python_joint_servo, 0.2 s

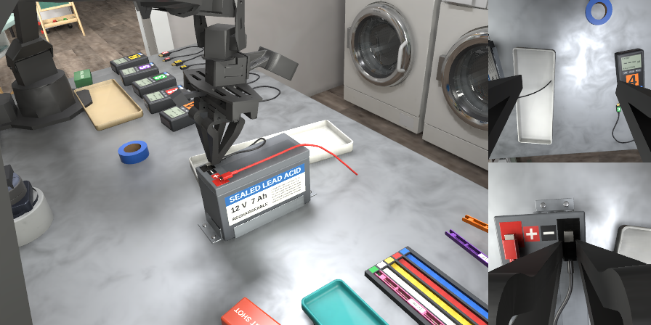R joints 50 18 89 7 82 43, 300 -141 109, -19 -4 -98, -11 99 -2, 9. L joints 60 28 38 4 114 58, 281 58 279, -6 -2 -100, 6 100 -3, 66. Camera 171 -625 416, 28 79 -55, 91 -40 -11
right.servo_j([0.881, 0.315, 1.545, 0.120, 1.437, 0.747])
right.gripper.move(0.009)
left.servo_j([1.050, 0.494, 0.671, 0.071, 1.987, 1.017])
left.gripper.move(0.066)

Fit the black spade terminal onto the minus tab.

right.servo_j([0.881, 0.315, 1.546, 0.124, 1.439, 0.739])
right.gripper.move(0.000)
